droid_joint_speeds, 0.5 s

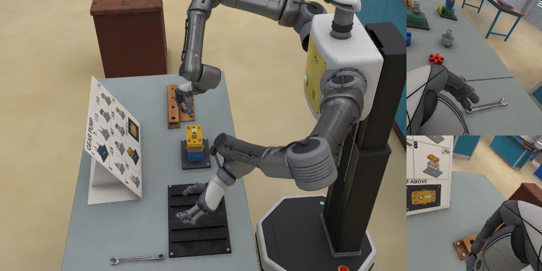R joints 102 37 -106 103 -109 84 -36, 583 -104 136, 8 5 -100, 61 -79 1, 0, tips 18 40 122, 19 63 124, 7 48 70, -11 46 62. L joints 80 83 -99 127 -154 72 7, 596 383 157, 76 -27 -59, -18 -96 20, 68, tips 12 -9 134, 26 -93 135, 7 -93 135, -11 -44 71. Torso joints 765. Base. Camera 555 1336 1279, -2 -75 -66, -100 6 -3

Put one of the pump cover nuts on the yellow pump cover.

[0.07, -0.24, 0.11, 0.04, -0.24, -0.20, -0.26, 1.00, 0.000, 0.000, 0.000, 0.000, 0.000, 0.000, 0.000, 0.000, 0.000, 0.000, 0.000, 0.000, 0.00, 0.00, 0.00, 0.00, 0.00, 0.00, 0.00, 0.34, 0.000, 0.000, 0.000, 0.000, 0.000, 0.000, 0.000, 0.000, 0.000, 0.000, 0.000, 0.000, 0.000, 0.000, 0.000, 0.000]
